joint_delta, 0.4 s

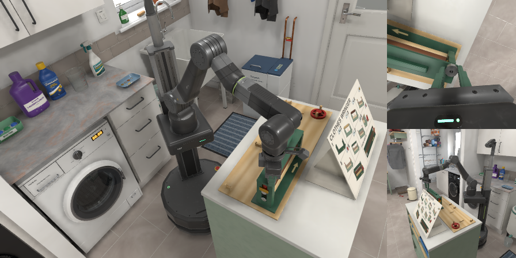R joints -20 47 56 0 77 -38, 667 156 190, 0 0 -100, 85 -53 0, 29. Torso joints 494. Base. Camera 1128 -175 937, -74 15 -66, 33 93 -15

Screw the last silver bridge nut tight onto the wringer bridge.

R501501501502497996471 B500500500
